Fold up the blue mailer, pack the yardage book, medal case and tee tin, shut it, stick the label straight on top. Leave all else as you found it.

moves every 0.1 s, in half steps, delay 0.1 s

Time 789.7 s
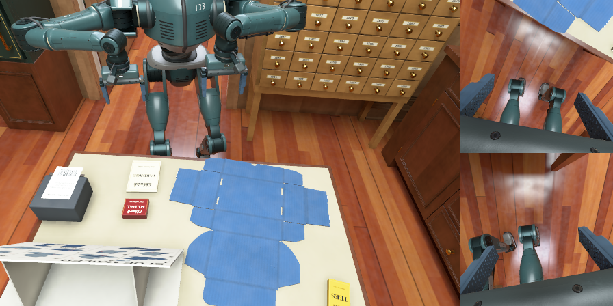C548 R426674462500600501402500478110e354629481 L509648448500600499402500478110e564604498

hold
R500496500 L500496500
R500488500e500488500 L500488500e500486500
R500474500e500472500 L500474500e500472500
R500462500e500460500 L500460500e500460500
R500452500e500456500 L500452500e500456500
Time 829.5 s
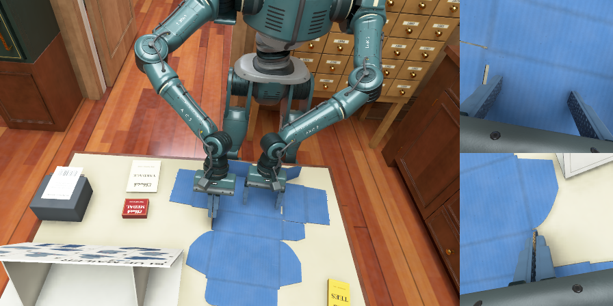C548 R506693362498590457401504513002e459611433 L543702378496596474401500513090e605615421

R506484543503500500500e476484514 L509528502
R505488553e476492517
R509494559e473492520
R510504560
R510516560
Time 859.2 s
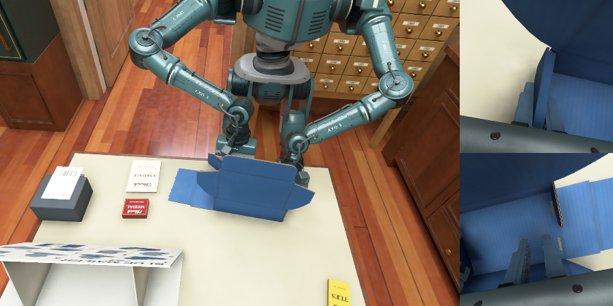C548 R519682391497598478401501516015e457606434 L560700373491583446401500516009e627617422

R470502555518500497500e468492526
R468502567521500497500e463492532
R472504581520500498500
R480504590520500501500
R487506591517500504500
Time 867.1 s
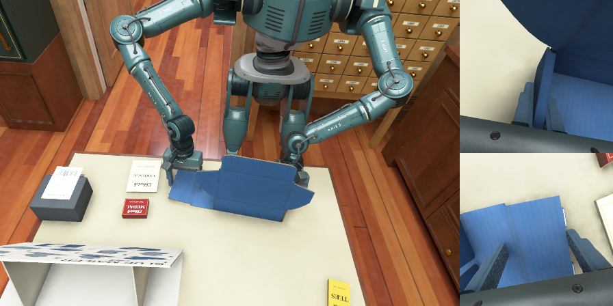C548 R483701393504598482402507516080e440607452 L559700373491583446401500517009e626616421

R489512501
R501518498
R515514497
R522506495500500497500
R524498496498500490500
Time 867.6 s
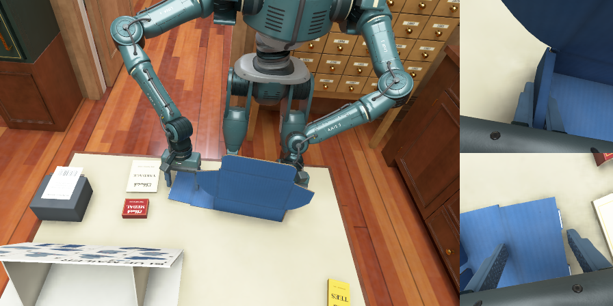C548 R482703393503598482402506517082e440608453 L559700373491583446401500517009e626616421

R521488497497500482500
R514476499496498473500
R515466497494498466496
R521462497494498464500
R525460495495498465500
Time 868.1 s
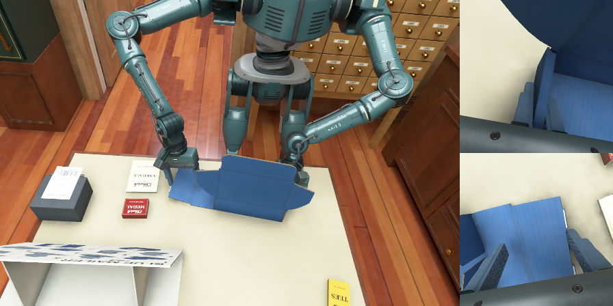C548 R483698393520596479404524517080e437607457 L559700373491583446401500517009e627616421

R527470496496498473491
R525482498497498482481
R515492497
R510496498
hold
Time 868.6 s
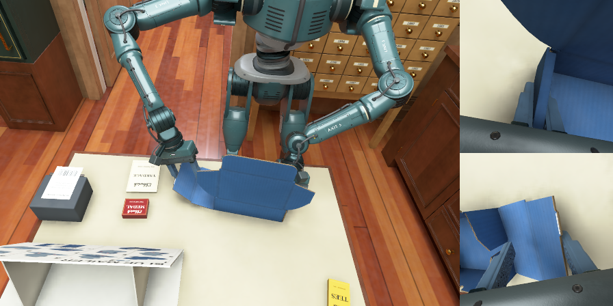C548 R487692393535591477409539515061e435605461 L560700373491583446401500516009e627616421

hold
R503500497500500500490
hold
R504500498
hold
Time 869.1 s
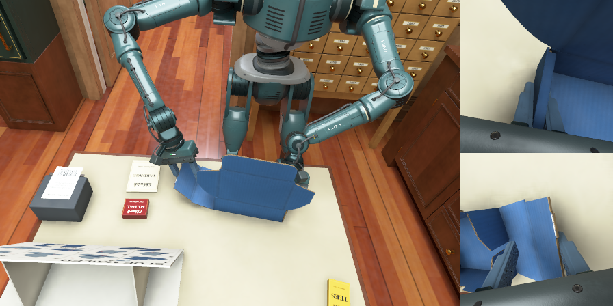C548 R487692392535591477409539515052e435605461 L560700373491583446401500516009e627616421

R503502500501500498494
hold
R501502498500500500487
R500504497498500499500
R498506499500500497482
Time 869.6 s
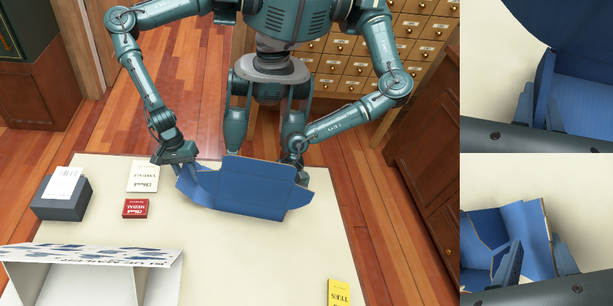C548 R488692393535591477409539515034e435605461 L560700373491583446401500517009e627616421

R498508499500500497500
R497508500500500497483
R497508500
R492508501502500501494
R492506501
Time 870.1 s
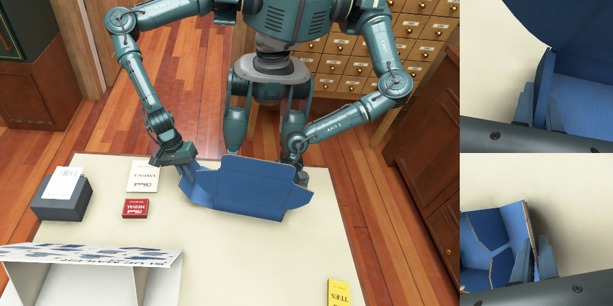C548 R488694393538589476410542515005e435606462 L559700373490583446401500517009e626616421

R490506502500500503500
hold
hold
hold
R500502500500500500500
hold
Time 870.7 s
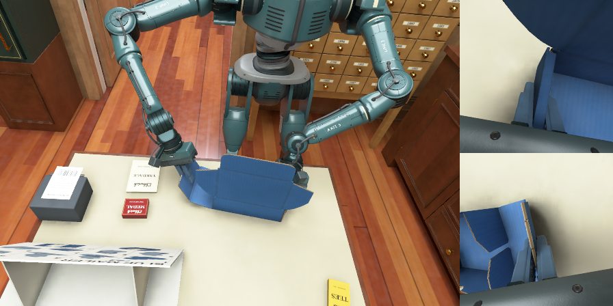C548 R487695393538589476410542515005e435606462 L559700373490583446401499517009e626617421

hold
hold
R498502499502500501505
hold
R501500498500500500495
hold
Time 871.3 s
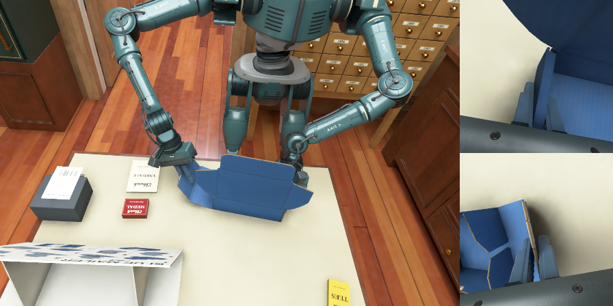C548 R487695393538589476411542515008e435606462 L559700373490583446401500517009e626617421

hold
hold
hold
hold
R497502500500500503500
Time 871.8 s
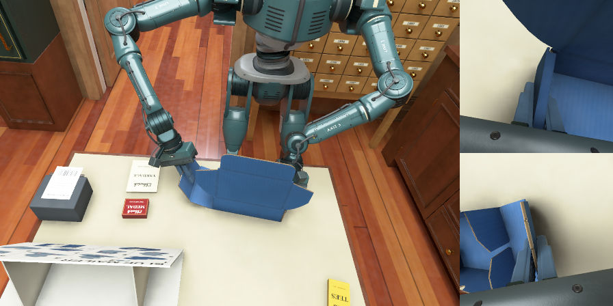C548 R488694393539589476411543515003e435606462 L559700373490583446401499517009e626617421

hold
R494498501501500506500
R493486502503500513500
R497474503505500522500
R507460501506502531500
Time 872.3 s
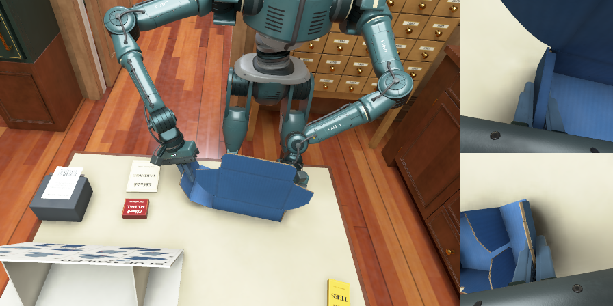C548 R488693393534591477409538516003e435606461 L558700373489583446402499517009e626617421

R520452498506502534500
R528452494506500534500
R536456494507500532500
R543460492506500531500
R549466491507500529500
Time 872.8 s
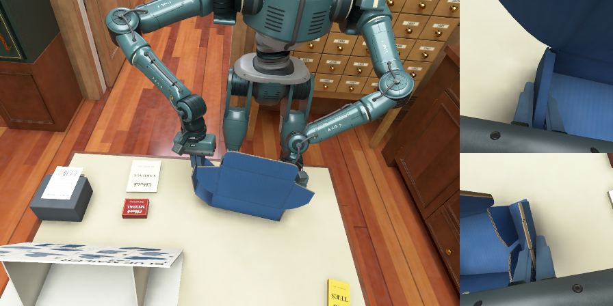C548 R495682392506598481402510518003e439603453 L558700373487583446402497518009e627617421

R554474490506500528500e557492428
R555482493505500525500
R550488492503498518500
R538492495502498510510
R520496498502500501505
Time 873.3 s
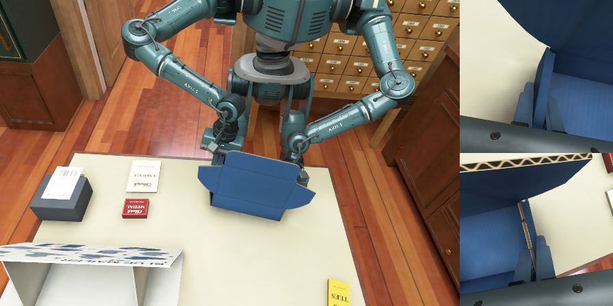C548 R507677390484598485402487517003e453602436 L558700373487583445402496518009e628617421

R500496500499500492509
R483496502497500482500
R468492505496500473512
R448490509495498465500
R431488511493498461500
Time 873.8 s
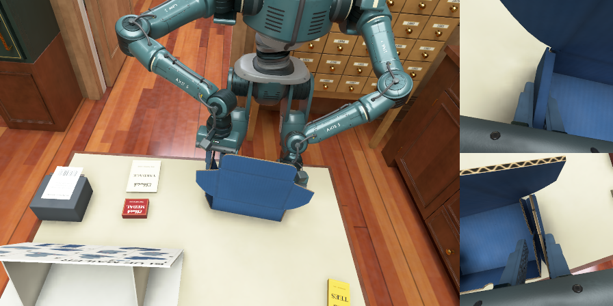C548 R504675391498599483402501518024e448601440 L558700373490583446401499516009e626617421

R424486510494500464500
R426492514497500469500
R422508519502498478500
R427524523507498485497
R449532518508498491500
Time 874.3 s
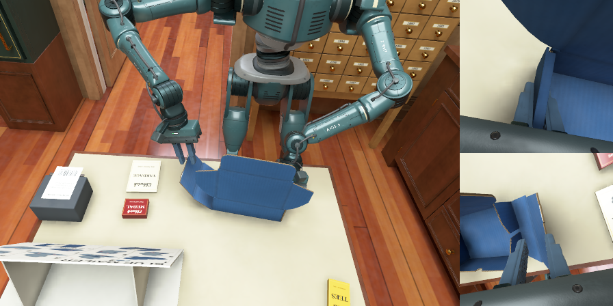C548 R484674395525595481405528517024e432599464 L558700373491583446401499516009e626617421

R474542510505498491488
R499560502502498491500e505512491
R514574499499500489494
R528578494497500487500
R531574494499500489495
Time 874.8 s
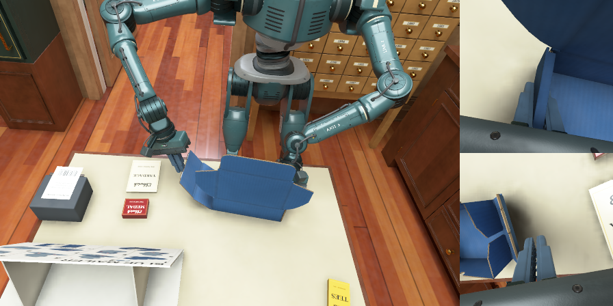C548 R481688397534593483408537516004e432601465 L558700373491583446401499516009e626617421

R531556494499500492500
R524536496498500493500
R513518497
hold
hold
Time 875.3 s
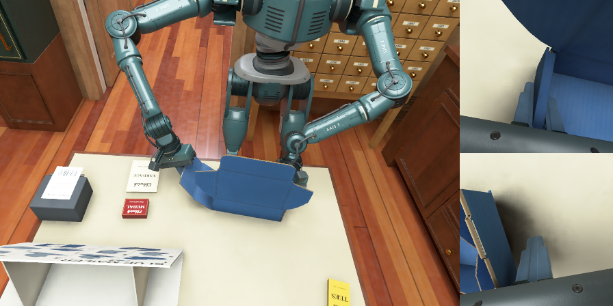C548 R487699396540590482411543516000e436608461 L558700373491583445401500516009e626617421

hold
hold
R515496491501500498500 L501512498
R528490482500498497500 L498512499
R532478480496500499500 L497512500
R527468483492504501511
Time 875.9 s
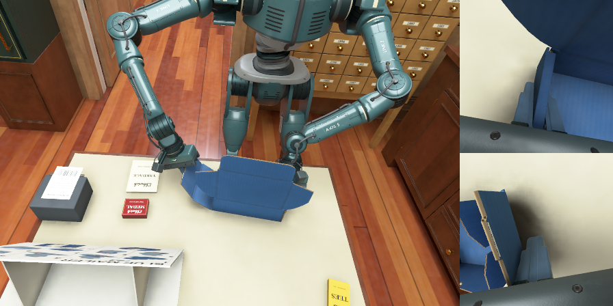C548 R491697394541589483411544515000e436609460 L559700373492583445401500515009e626617421

R523468485488506498500
R514472486487506497524
R507474488488504498500
R502474491491504498518
R504472493491504498500
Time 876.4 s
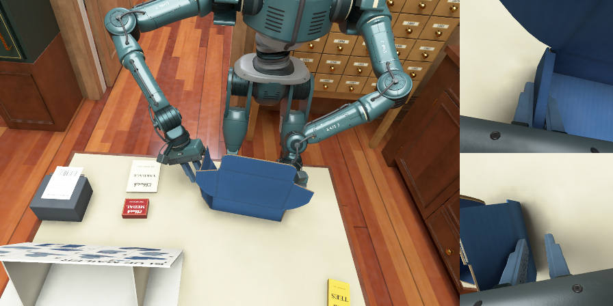C548 R495689391541587472412546514028e435606461 L558700373491583445401499516009e626617421

R506472492493504496513e494486508
R516472490494504498500e498488499
R526476490496504499504e502490491
R541484487495504503500e508504484
R550496484492504509500e517512470
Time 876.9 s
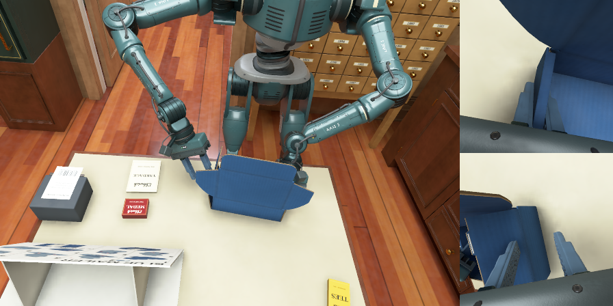C548 R498682389541585466413548515048e434603462 L558700373491583445401499516009e626617421

R551512485492504516500
R544522484491506524500
R533530485490506531500
R524534486492504535500
R515538489491504536497
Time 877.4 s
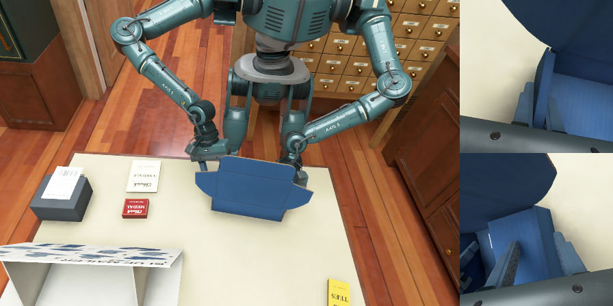C548 R509686385521588457406530515048e441609452 L559700373491583445401500515009e626617421

R507538488488504537491
R497538487485504534500
R493538489485504531494e535528477
R491534492487502523500
R493528496491500514490
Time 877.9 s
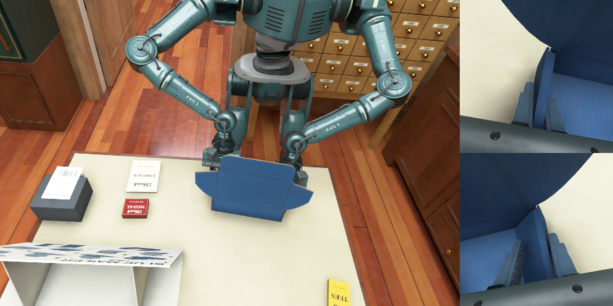C548 R510694382494584446401504516034e451617444 L559700373491583445401500515009e626617421

R487520500498500506492
R489512501502500501490
R486506501502500501490
R486504501502500501484
R487502500
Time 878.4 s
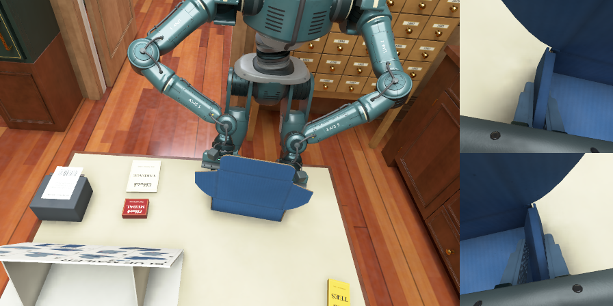C548 R508696382492582443401501516022e452619444 L558700373491583445401500516009e626617421

R487500500502500504490
R490500500502500504490
R491500498502502504491
R491500498501502506492
R494502498501500506493
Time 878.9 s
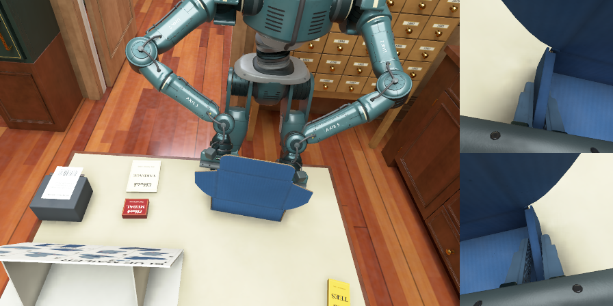C548 R507695383493582443401502516014e451618445 L558700373491583445401500516009e626617421

R494502498502500504493
R496502499502500504493
R496504499500500503494
R498504499500500500495
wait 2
R498514499500500500507
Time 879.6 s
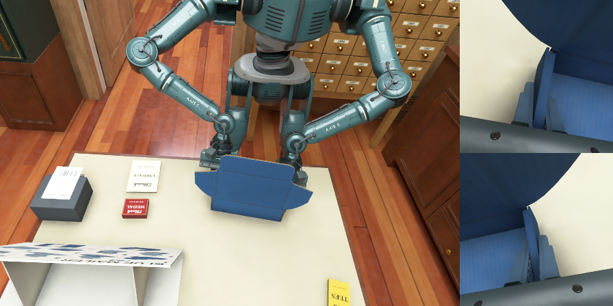C548 R507695383491582443401500516009e451618444 L558700373491583445401500516009e626617421

R498524499
R498536499
R498544499501500498507
R500540500
R500534500501500498507
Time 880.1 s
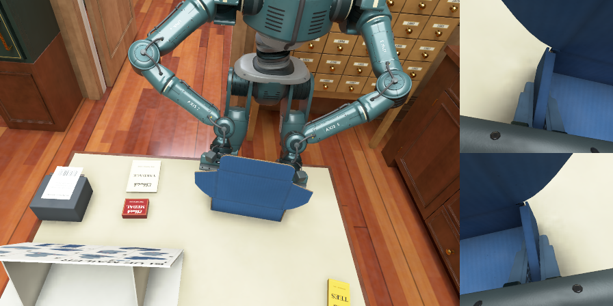C548 R507699382491582443401500516010e452620444 L558700373491583445401500516009e626617421

R502532501
R499534502e511510496
R500540500500500500500
R500544500
hold
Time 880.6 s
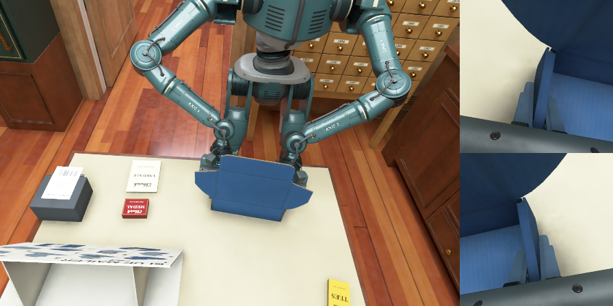C548 R507701382491583445401499516010e453620443 L558700373491583445401500516009e625617421

hold
R498540499
hold
R498532499
R498526499
R498518499
R500512497
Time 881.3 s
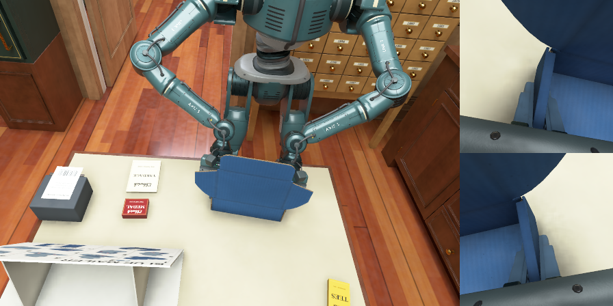C548 R507701382491583446401500516010e453620443 L558700373491583445401500515009e625617421

R500512497
hold
hold
R498502499500500500500 L500502497500500500500
hold
R500502497
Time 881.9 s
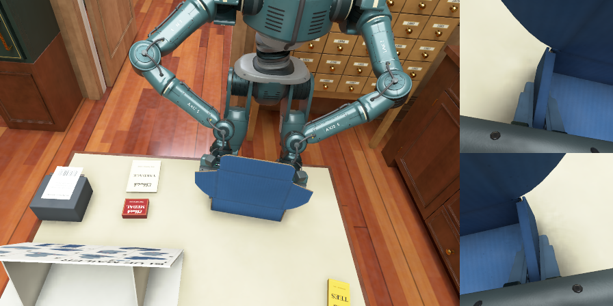C548 R507701382491584447401500516010e453620443 L558700373491583446401500516009e626617421

hold
R500500500500500500500 L500500500
hold
hold
hold
hold
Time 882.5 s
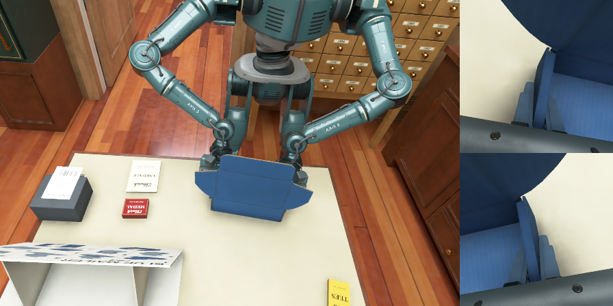C548 R507701382491584447401500516010e453620443 L558700373491583445401500516009e626617421

R500506500494500501505 L499506502497500500506
R500510500492500501510 L500510503496500499510
R500508500492500501507 L500506503496500499509
R500502500496498502512 L502500504497498500509
R500490503 L504484508500498500500
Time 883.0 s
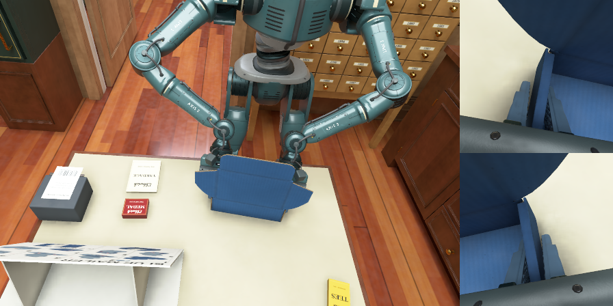C548 R507701382491582444401500515016e453620444 L558699373491582444401500516019e626617421

R501476506500500500511 L504466511500498500513
R503450513501500498500 L502440517506500499500
R503430521507500498500 L502426525511500499515e521448487
R504424524511500499500 L504426527514500499500e519444487
R504432524514500499508 L511440525514500499500
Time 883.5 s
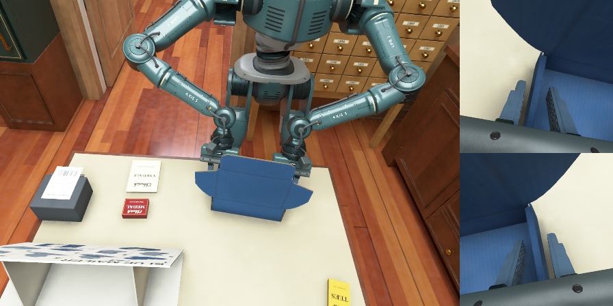C548 R507689386492585447401500515031e449616445 L559686377492585448401500515034e630610420

R497456526518500497500 L529454519506500502500
R484480529521498497512 L553468515495500506497
R459496531525496498500e471468523 L578480515483498512500
R432502532527494499517 L591488515477498515496
R409506529527492499500 L578494515480498515500
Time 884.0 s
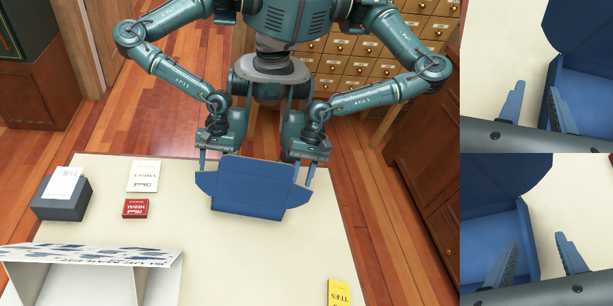C548 R502681393495593463401500513055e444608448 L572677382488583445401495514030e645603422

R400508524524492499519 L554498510484500510500e563508536
R394508519523492498500 L527500504491500505500e530504520
R392510518523490498519 Le511500506
R389512518521490499500
R388514517520490501517
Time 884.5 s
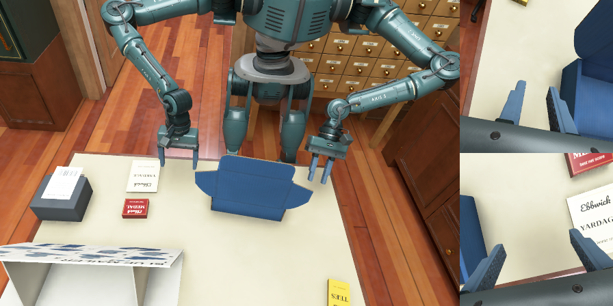C548 R475683399499599484400500505091e434600461 L582676384483576438402490515030e660604429

R395512514518490500500
R405512512518490500509
R423512509514492501500
R442510507510496500500
R468504505
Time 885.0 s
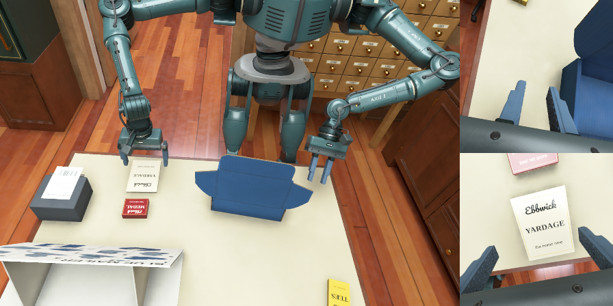C548 R451686402500600499400500497110e431599467 L582676384483576438402490515030e659604429

R487500503
hold
L500500500
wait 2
L502498501
hold
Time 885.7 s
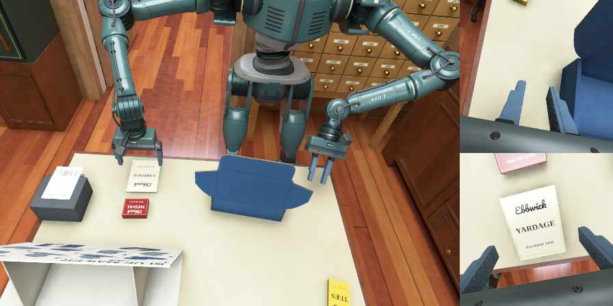C548 R449687403500600500400500497110e431599468 L582676384483576438402490515030e659604429

L502498501
hold
hold
R501516498
R501534498500498500500e507504482
R502552501e509510479
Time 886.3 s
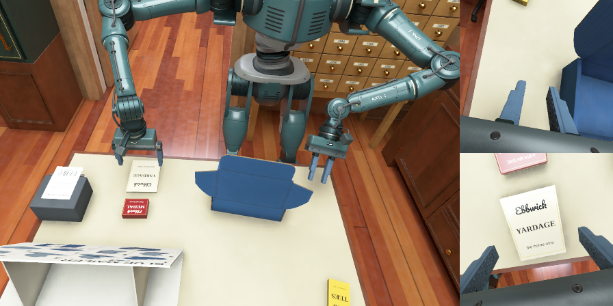C548 R449687402500600500400500497110e431599468 L582676384483576438402490515030e660604429

R501560498
R502560501
R500550500
R500534500
R500522500
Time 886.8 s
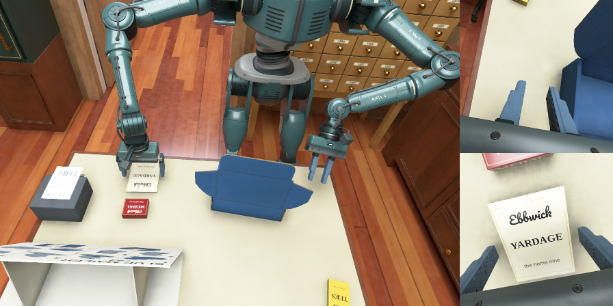C548 R449701402500600500400500496110e434604462 L582676384483576438402490515030e660604429

R500510500
R500504500
hold
R500502500500500500479
hold
hold
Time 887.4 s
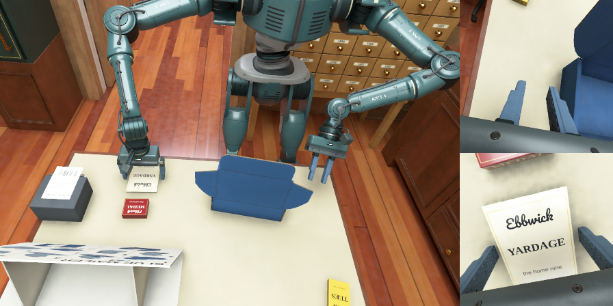C548 R449704402500600500400500496109e435605462 L582676384483576438402490515030e660604429

hold
hold
hold
R499502502500500500493
R499502502500500500504
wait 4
R500484500
R500464500
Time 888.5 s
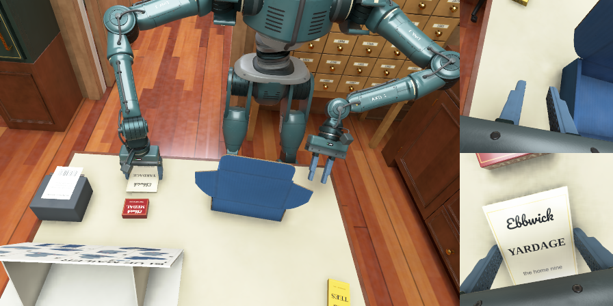C548 R449704402500600500400500496094e435605462 L582676384483576438402490515030e660604429

R500440497
R500428500
R501420498
R503420500
R513434500501494498500
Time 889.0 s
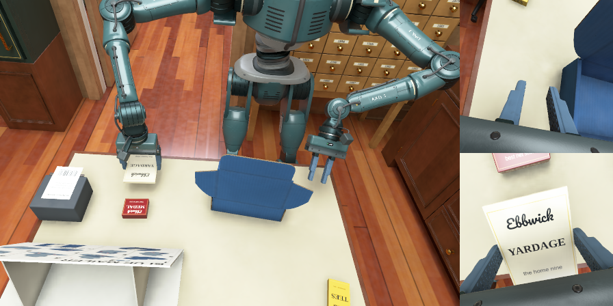C548 R449689402500600500400500496094e431599467 L582676384483576438402490515030e660604429

R532450503502486501500
R564462504502472501500
R590466507500460500500
R606470507500452500500e510496472
R611476506500450500500e516496459
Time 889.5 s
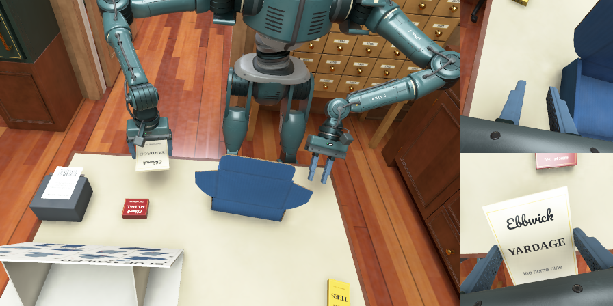C548 R461676403500600500402500478094e431597467 L582676384483576438402490515030e660604429

R614482503501450498500
R616488504501450498500
R615492499500448500500
R614498493500448500500
R612504481501448498500e559508419
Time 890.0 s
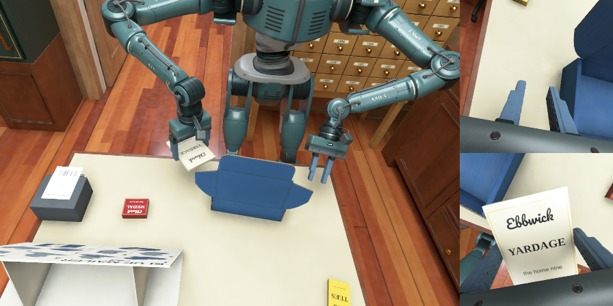C548 R490672404500600500423500437094e437598454 L582676384483576438402490515030e660604429

R609510471501450498500
R607516461498450499500
R602522455498450499500
R596526449498452499500
R586528449498456499500
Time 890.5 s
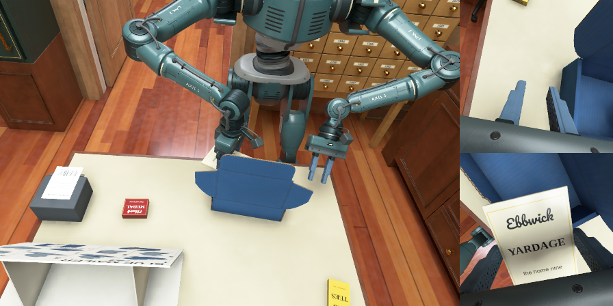C548 R518675396500600501459501409094e456602433 L582676384483576438402490515030e660604429

R568524458497466500500
R545518470499476502500
R521510484500488500500
R507504495
hold
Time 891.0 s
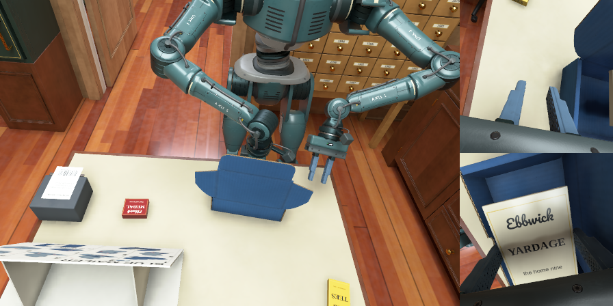C548 R534680387500600501485501401094e472606424 L582676384483576438402490515030e660604429

hold
R498516499
R498534499
R497548500
R499552502e507520504
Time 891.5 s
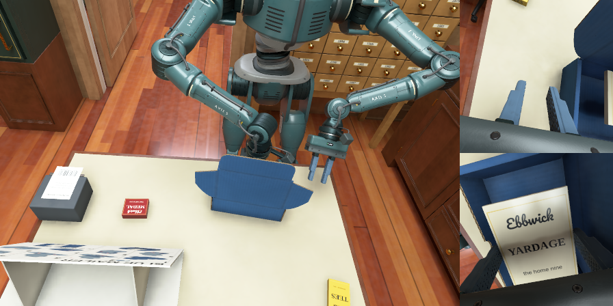C548 R534684386500600501485501401094e473608425 L582676384483576438402490515030e660604429

R499558502e510522503
R500558500497500500500e514524501
R500554500
R500546500
R500534500
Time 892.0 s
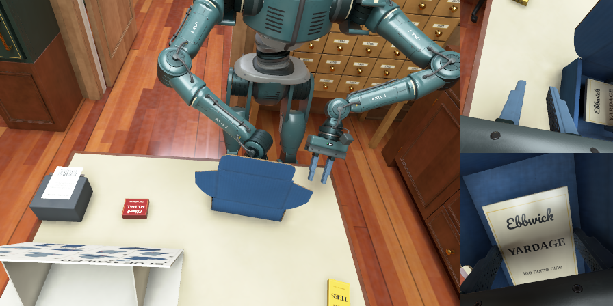C548 R533698387500600500485500401094e476614425 L582676384483576438402490515030e660604429

R500524500500500500510
R500510500500500500508
R500504500
hold
hold
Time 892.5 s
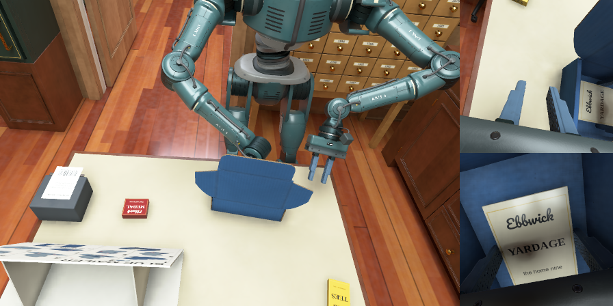C548 R533703387500600500485500401094e478617426 L582676384483576438402490515030e660604429

hold
hold
hold
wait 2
R500484503
R500462503
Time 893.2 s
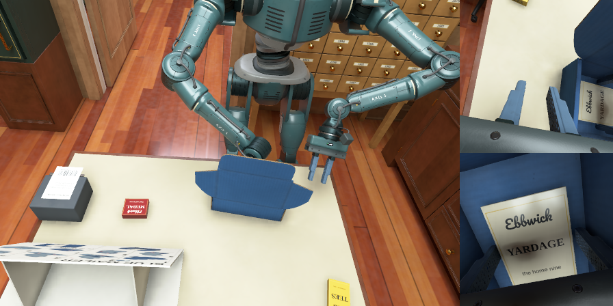C548 R533703386500600500485500401102e478617426 L582676384483576438402490515030e660604429

R500434500
R498422499
R500416497e482454493
R497422500
R489440507500504500500
